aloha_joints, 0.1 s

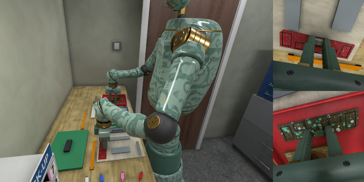R joints 23 25 -41 93 71 -114 -25, 395 -192 25, -1 0 -100, 98 19 -1, 26. L joints 24 45 -53 103 75 -98 -93, 352 257 22, 0 0 -100, -20 98 0, 15. Torso joints 475. Base. Camera 215 784 549, 1 -92 -40, -100 -3 6
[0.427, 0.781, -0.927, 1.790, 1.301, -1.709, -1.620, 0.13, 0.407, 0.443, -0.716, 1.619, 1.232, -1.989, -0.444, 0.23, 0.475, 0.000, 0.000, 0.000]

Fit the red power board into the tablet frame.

[0.431, 0.785, -0.927, 1.800, 1.309, -1.718, -1.612, 0.08, 0.410, 0.446, -0.714, 1.630, 1.244, -2.003, -0.432, 0.23, 0.475, 0.000, 0.000, 0.000]
